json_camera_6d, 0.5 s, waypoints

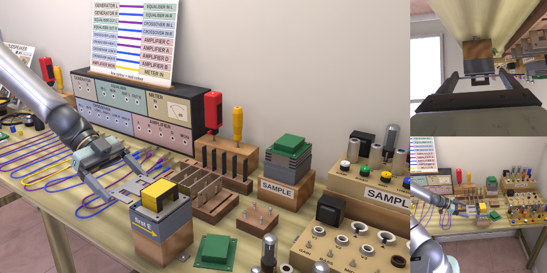R -178 108 783, 71 65 -28, 61 -35 71, 95. Camera 539, -3 -91 -41
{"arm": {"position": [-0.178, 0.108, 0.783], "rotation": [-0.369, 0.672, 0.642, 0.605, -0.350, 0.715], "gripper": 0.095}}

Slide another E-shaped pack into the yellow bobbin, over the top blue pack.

{"arm": {"position": [-0.153, 0.116, 0.765], "rotation": [-0.364, 0.678, 0.639, 0.605, -0.349, 0.715], "gripper": 0.085}}
